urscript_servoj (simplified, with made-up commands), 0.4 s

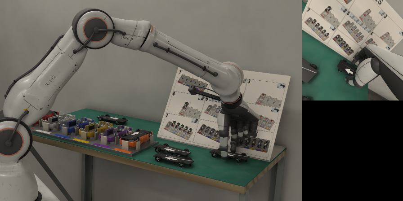R joints 16 30 84 25 51 -80, 751 -78 20, 1 1 -100, 88 48 1, 35, tips 22 28 177, 22 105 178, 9 62 105, -14 57 94, -30 56 84. Torso joints 346. Base. Camera -260 -1224 497, 51 83 -21, 86 -51 5
servoj([0.2740, 0.5312, 1.4587, 0.4289, 0.8954, -1.4037])
rq_move(190)
set_thumb([0.022, 0.028, 0.177])
set_index([0.022, 0.105, 0.178])
set_middle([0.009, 0.062, 0.105])
set_ring([-0.014, 0.057, 0.094])
set_little([-0.030, 0.056, 0.084])
set_torso([0.346])
set_base([0.000, 0.000, 0.0000])

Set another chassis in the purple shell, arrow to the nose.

servoj([0.2742, 0.5366, 1.4711, 0.4466, 0.8772, -1.4172])
set_thumb([0.022, 0.027, 0.177])
set_middle([0.008, 0.062, 0.105])
set_ring([-0.014, 0.058, 0.093])
set_little([-0.031, 0.056, 0.085])
